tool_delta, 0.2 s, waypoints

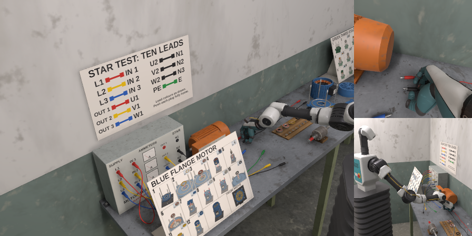R 260 998 1361, -28 96 -9, -29 0 96, 11, tips 18 29 106, 18 66 108, 6 43 74, -10 40 66, -21 39 59. Base. Camera 1004, -5 52 85, 100 9 0

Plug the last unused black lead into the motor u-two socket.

R496501509500500500501t500500501i500500500m500500500r500500500l500500500 B500500500
